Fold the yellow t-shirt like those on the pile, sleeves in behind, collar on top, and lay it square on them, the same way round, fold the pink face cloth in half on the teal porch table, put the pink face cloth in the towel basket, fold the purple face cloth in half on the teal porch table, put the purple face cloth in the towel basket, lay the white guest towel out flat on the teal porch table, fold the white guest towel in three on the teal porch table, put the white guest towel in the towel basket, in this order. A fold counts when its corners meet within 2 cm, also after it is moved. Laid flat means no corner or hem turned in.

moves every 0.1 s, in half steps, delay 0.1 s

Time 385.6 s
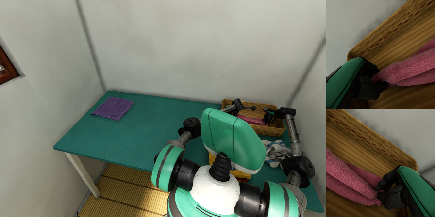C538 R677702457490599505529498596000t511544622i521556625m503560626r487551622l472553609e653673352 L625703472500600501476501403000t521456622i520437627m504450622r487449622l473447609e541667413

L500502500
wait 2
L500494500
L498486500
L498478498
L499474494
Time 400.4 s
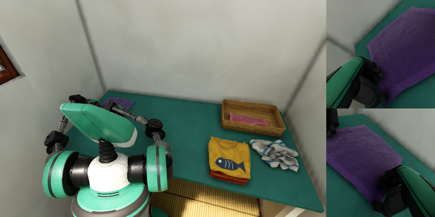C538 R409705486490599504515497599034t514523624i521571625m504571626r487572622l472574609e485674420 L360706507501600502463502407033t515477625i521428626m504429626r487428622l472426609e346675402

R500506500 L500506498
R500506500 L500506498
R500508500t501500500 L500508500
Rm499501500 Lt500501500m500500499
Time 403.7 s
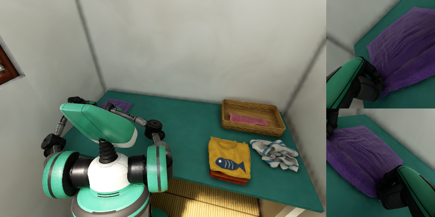C538 R407706483490599505515497599000t518549620i530556624m504559624r488556621l472557609e484675420 L359707504501600503463504407000t517454621i518440625m504443625r487447622l472445609e343678399

Rt503526484i490482492m501488496l500498500 Li501526489m500511495
Rr500498500 Lr500501500l500501500
Ri497486493m501487495
Ri500484492 Li497527488m501506497r500501500l500501500
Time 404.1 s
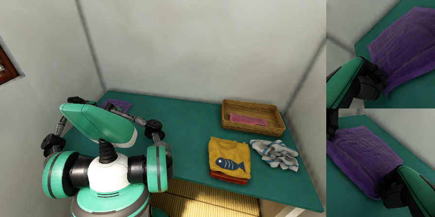C538 R406706483490599505515497599000t513553618i522551623m504561625r488553621l472555609e484675420 L358707503501600503463504407000t520453621i523440626m504449622r487448622l472446609e343678399

Rt507523486l500499500 Lt501470482r500501500l500501500
R502510504m501486494 L500510502
R505502507 L500502504m500506497r500501500
R509492511498498500500r500499500e508484505 L503492506498498502500t501470481i497528488l500501500
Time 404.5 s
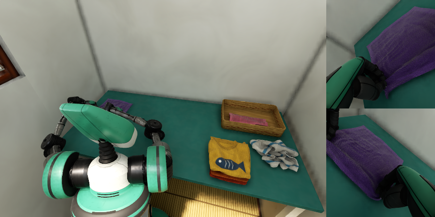C538 R406705483490599505515497599000t511553618i518551623m502561626r488553621l472555609e484674420 L359706503502600503463503407000t520453621i522439626m505449623r487449622l472447609e343677399

R513476515t509523485i501484492e513470507 L507474509500496502500
R517460514500496500500m502484493e514468505 L511456509500496500500m500507497r500501500
R519444512500494500500l500499500e512470503 L516442505500496500500t502469481
R523434514498494502500t508523485i498488494e512468503 L518436506500494500500i497529487l501501500
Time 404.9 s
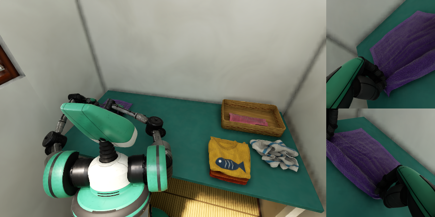C538 R410697486490599504512497599000t512555617i521547621m503562627r488552621l472554609e487668421 L361698506501600503466503406000t519453621i522440627m504449623r487450622l472448609e345673402

R529438517498494502500r500499500 L522438504498494502500r500501500
R531438517498494502500t507520487 L526440502498494502500m501507497
R533438513498494500500i497493496 L530438501498494502500
R535438509498496500500t505516489m502484493 L530438497498494500500t502468480l500501500
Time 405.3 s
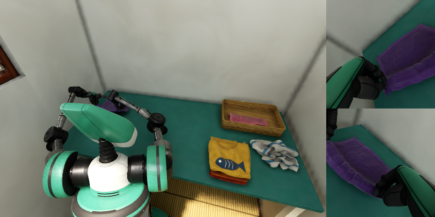C538 R416684490489599502508499600000t515561614i523544620m503558626r488551621l472554609e490662422 L366685506500600501470501405000t519453622i522439627m504450623r487451622l473449609e348667405

R536438505498496500500l501499500 L533438495498494500500
R538440503498494502500t504508495i497494498m501495498r500499500 L533440493498494502500i497530487
R538440497498492502500 L537440489496494502500
R537444491496492502500l500499500 L535444485496492500500r500501500
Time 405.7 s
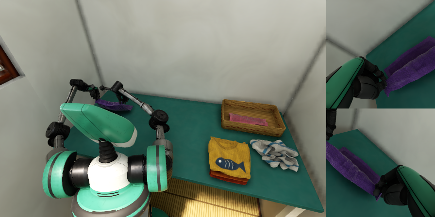C538 R424671490488599500503501600000t516566612i524544621m504549622r488551621l473553609e495657422 L373672505499600499475499403000t519453622i522440627m504450623r487451622l473449610e353660408

R523464492498494500500t503509494i496493496m500495498 L523464488498494500500m501507496
Ri496492496r500499500
Ri496491495l500499500
R500500500t505509494i498489494 L500500500
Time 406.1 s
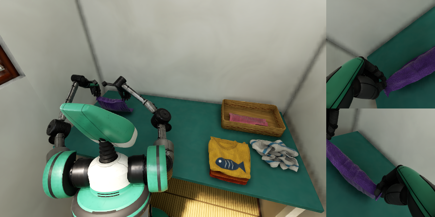C538 R427666489488599498501502600000t512567612i520545622m503549622r488550621l473552609e496656422 L376667503499600498477498403000t519453622i522440627m504450623r487452622l473449609e354658408

Rt507510494i500488493
hold
Ri499489494r500499500
R498500500
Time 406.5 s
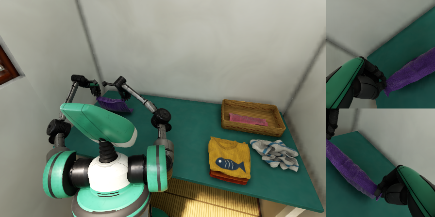C538 R427666489488599498501502600000t513567612i520544621m503549622r488549621l473551609e497655422 L376667503499600498477498403000t519453622i522440627m504450623r487452622l473449609e354658408

hold
Rm502494497l500499500
hold
R502496498 L500496498
R506490499500498500500t506509493 L504490496500498500500
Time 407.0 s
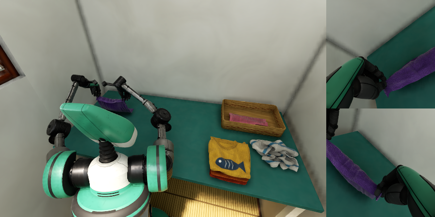C538 R427666489488599498501502600000t514567612i520544621m504549623r488549621l472550609e497655422 L376667503499600498477498403000t519453622i522440627m504450623r487452622l473449609e354658408

R510484497500496500500 L509482493500496500500
R514476495500496500500 L515476487500496500500
R521470494500494500500 L520472484498494500500
R527466494498492500500 L524466480498492500500
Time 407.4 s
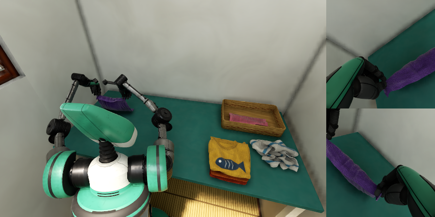C538 R430661488488599498497502600000t514567612i520544621m504549623r488549621l472550609e499654422 L379662501500600498481498402000t519453622i522440627m504450623r487452622l473449609e355656408

R531466493498492502500 L528464476498492500500
R533468491498492502500 L528466474498492500500
R533470491498492500500 L530470475498492500500
R533472491498492500500 L532472475498492500500
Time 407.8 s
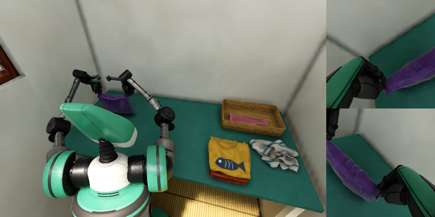C538 R437655487488599496491503600000t514567612i520544621m504549623r488549621l472550609e503652421 L385655496500600497487497401000t519453622i522440627m504450623r487452622l473449609e356654409

R535476489500492500500 L535476473498492502500
R539478490498490500500 L537478471498492502500
R539482490498490500500 L539482469498490500500
R537482487498488500500 L537484471498488500500
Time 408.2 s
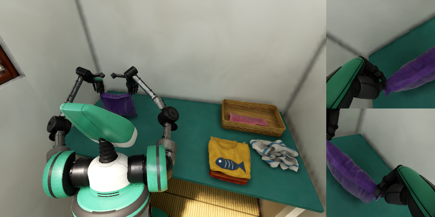C538 R445650485488599494484504599000t514567612i520544621m504549623r488549621l472550609e509651421 L393651490500600496493496400000t519453622i522440627m504450623r487452622l473449609e357652409

R539486488498490500500 L537484471498490500500
R539486488498490500500 L539486469498490500500
R539488488498490500500 L539488469498490500500
R539490488496490500500e531496491 L539490469496490500500
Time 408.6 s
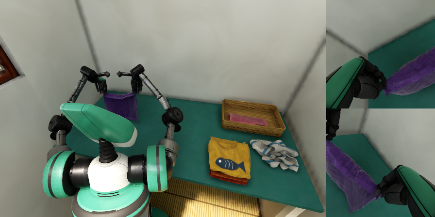C538 R453647482489599492477505597000t514567612i520544621m504549623r488549621l472550609e515652420 L401648484500600495502495400000t519453622i522440627m504450623r487452622l473449609e359651410

R537492489498490500500 L537492471496492500500
R533494491498492500500 L532494475498494500500e504486498
R525498492498494502500 L526496480500494500500e498482496
R517498493 L518496484e496484496
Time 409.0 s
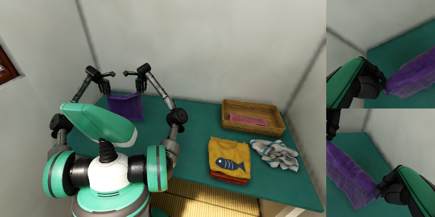C538 R460646480489599490471506595000t514567612i520544621m504549623r488549621l472550609e520652418 L408647479500600494507494400000t519453622i522440627m504450623r487452622l473449609e361648410

R511498495500498500500 L511500489498498500500
hold
hold
hold
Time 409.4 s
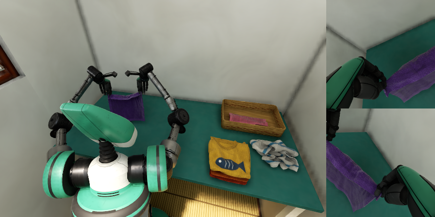C538 R462646480489599490470506595000t514567612i520544621m504549623r488549621l472550609e521652418 L410647477500600493508493401000t519453622i522440627m504450623r487452622l473449609e361647410

hold
hold
hold
B496499498
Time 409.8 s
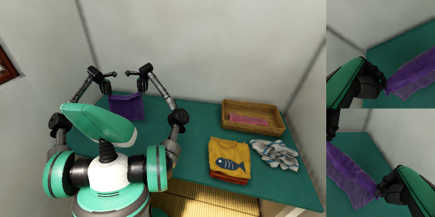C538 R462646480489599490470506595000t514567612i520544621m504549623r488549621l472550609e521652418 L410647477501600493508493401000t519453622i522440627m504450623r487452622l473449609e361647410

B488498493
B477496487
R505494490 B467494482
B457492477
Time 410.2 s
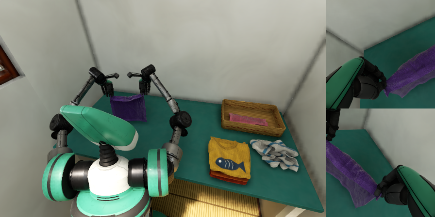C538 R469646471489599490473507596000t514567612i520544621m504549623r488549621l472550609e527652406 L417647470500600492505492400000t519453622i522440627m504450623r487452622l473449609e366647404

R503496494500500500500 B450491473
R500498496 B444491469
B439490466
B435489464
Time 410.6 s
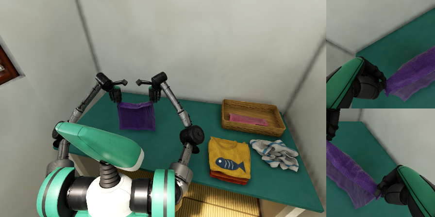C538 R490646440488599491484507598000t514567612i520544621m504549623r488549621l472550609e539652375 L438647445500600493494492400000t519453622i522440627m504450623r487452622l473449609e379647387

B433489464
B432489463
B434489464
B438490466
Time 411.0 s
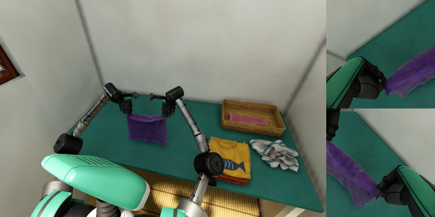C538 R507646409487599492493507600000t514567612i520544621m504550623r488549621l472550609e550652335 L456647419499600493485493401000t519453622i521440627m504450623r487452622l473449609e392647365

B443491468
B449492471
B456492476
B465493481
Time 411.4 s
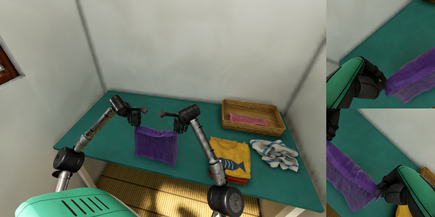C538 R520646379487599494502507600000t514567612i520544621m504550623r488549621l472550609e555652304 L469647393498600493475493403000t519453622i521440627m504450623r487452622l473449609e401647347

B475495486
B485498491
hold
hold
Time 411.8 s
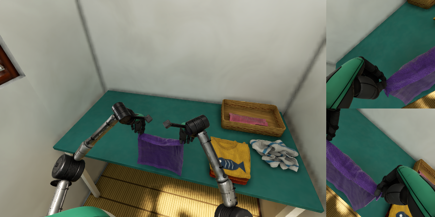C538 R522646371486599494505507600000t514567612i520544621m504550623r488548621l472550609e557652293 L472647387498600493473493404000t519453622i521440627m504450623r487452622l473449609e403647341

hold
hold
hold
hold
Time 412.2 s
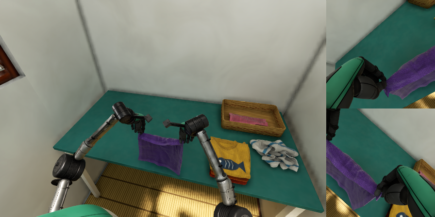C538 R522646372486599494505507600000t514567612i520544621m504550623r488549621l472550609e556652294 L472647388498600493473493404000t519453622i521440627m504450623r487452622l473449609e403647341

hold
hold
hold
hold
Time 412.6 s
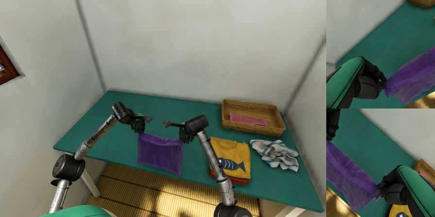C538 R522646372486599494505507600000t514567612i520544621m504550623r488549621l472550609e556652293 L472647388498600493473493404000t519453622i521440627m504450623r487452622l473449609e403647341

R497502506 L498502504
R497506514498500500500 L497506512498500500500
R496512522496498502500 L496512522496498502500
R499516528 L498516526
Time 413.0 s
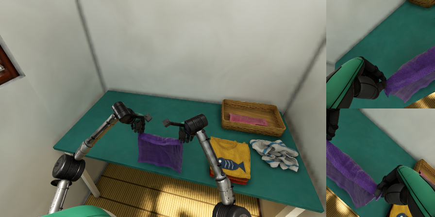C538 R521648375486599492504509600000t514567612i520544621m504550623r488548621l472550609e555652295 L472648390498600491474491404000t519453622i521440627m504450623r487452622l473449609e404648341

R503520534498498502500 L501520530498498502500
R507526539 L505526535
R509528539 L509530537
R511530537500500500500 L511530537
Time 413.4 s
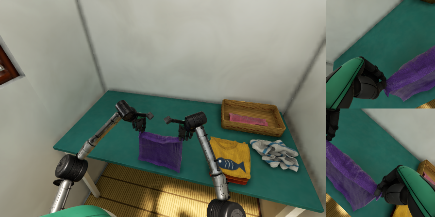C538 R523654384485598490503510599000t514567612i520544621m504550623r488549621l472550609e551652298 L473655398497599490475489404000t519453622i521440627m504450623r487452622l473449609e406649342

R513530535 L513530537
R511530535 L511530537
R511530537 L511530537
R511530537 L511530537
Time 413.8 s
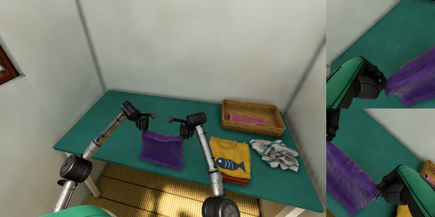C538 R525660391485598490503510599000t514567612i520544621m504550623r488548621l472550609e547653300 L475661406497599490475489404000t519453622i521440627m504450623r487452622l473449609e411651342

R513530537 L513530537
R513530537 L513530535
R511528535504500498500 L511532535502500498500
R511530535 L509532535504500498500
